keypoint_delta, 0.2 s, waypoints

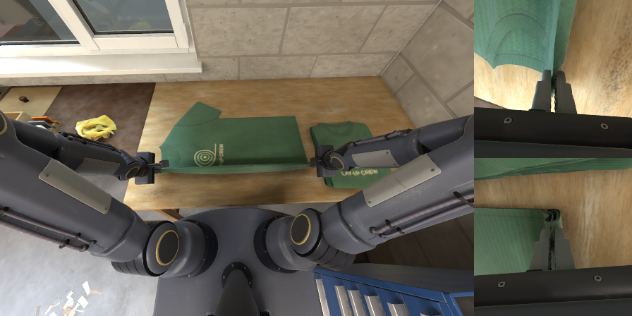R 314 635 324, -1 93 37, 3 37 -93, 4. L -323 636 297, -1 93 37, 4 37 -93, 4. Base. Head -2 61. Camera 1468, 0 87 49, 100 0 0

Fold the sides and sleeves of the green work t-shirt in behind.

R500487513499503494499499502 L498486513499499502500503493
